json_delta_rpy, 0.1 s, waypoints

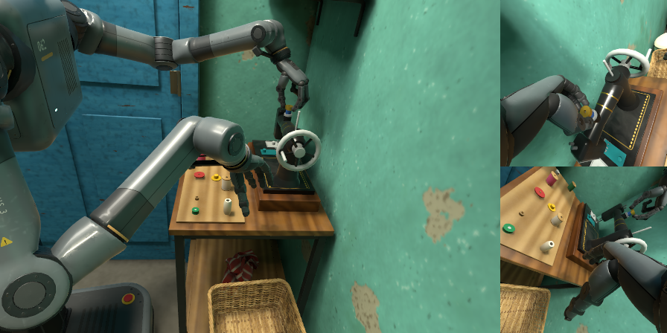R 519 -124 135, 31 -16 -94, 49 87 1, 96, tips 17 -13 122, 29 106 123, 6 107 125, -18 107 121. L 702 153 271, -1 1 -100, -74 67 1, 22, tips 18 -27 123, 25 -66 124, 6 -65 123, -13 -40 59. Base. Camera 332 -662 548, 27 82 -50, 96 -25 10

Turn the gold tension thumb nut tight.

{"right": {"position": {"x": 0.9, "y": -0.4, "z": -0.4}, "rotation": {"roll": -0.1, "pitch": 0.1, "yaw": -0.6}, "thumb": {"thumb_x": -0.1, "thumb_y": 0.1, "thumb_z": 0.0}, "index": {"index_x": 0.0, "index_y": -0.1, "index_z": 0.0}, "middle": {"middle_x": 0.0, "middle_y": -0.1, "middle_z": 0.0}, "ring": {"ring_x": 0.0, "ring_y": -0.1, "ring_z": 0.0}}, "left": {"position": {"x": 0.0, "y": -1.5, "z": 0.1}, "rotation": {"roll": -0.4, "pitch": -0.3, "yaw": 28.0}, "grip": 0.22, "thumb": {"thumb_x": 0.0, "thumb_y": 0.4, "thumb_z": -0.2}, "index": {"index_x": -0.2, "index_y": 1.0, "index_z": -0.3}, "middle": {"middle_x": 0.0, "middle_y": 0.8, "middle_z": 0.1}, "ring": {"ring_x": -0.1, "ring_y": 0.0, "ring_z": 0.1}}, "base": {"forward": 0.0, "left": 0.0, "turn_left": -0.1}}
